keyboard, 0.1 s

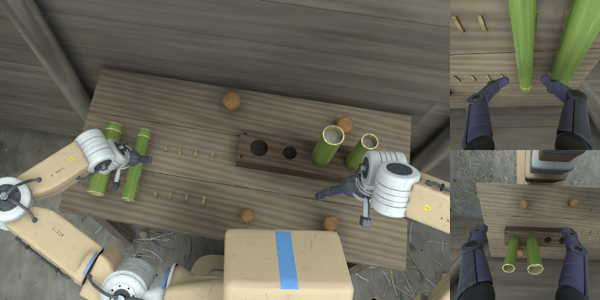R 291 1046 268, 0 100 0, -99 0 17, 126, tips 0 -74 146, 0 74 147. L -258 1250 449, 6 94 34, -99 0 17, 55, tips 0 36 146, 0 -36 146. Base. Camera 2091, 0 94 35, 100 0 0

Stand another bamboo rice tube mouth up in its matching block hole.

L> f12 x8 thumb 0 -2 0 index 0 2 0
